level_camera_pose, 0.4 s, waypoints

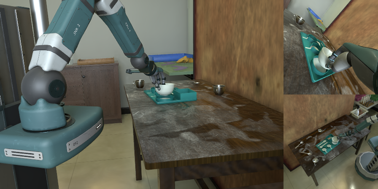R 78 231 1175, 21 93 31, 53 -37 76, 0, tips 15 39 124, 22 51 125, 3 52 126. Base. Camera 315, -1 22 98, 100 5 0
R519558544521593531553463576000t500500500i500500500m500500500 B500500500

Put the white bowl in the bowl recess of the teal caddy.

R520560545522592532552461576000t504528486i498480490m501490494
